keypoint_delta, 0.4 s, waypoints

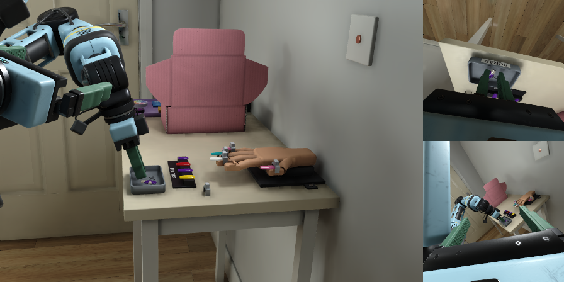R -179 102 536, 26 7 96, 92 29 -27, 110. L -138 368 881, 29 95 5, -17 0 99, 19. Camera 399, 1 32 95, 100 -4 0

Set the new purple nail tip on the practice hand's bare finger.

R500500500 L533477520499501511503501490
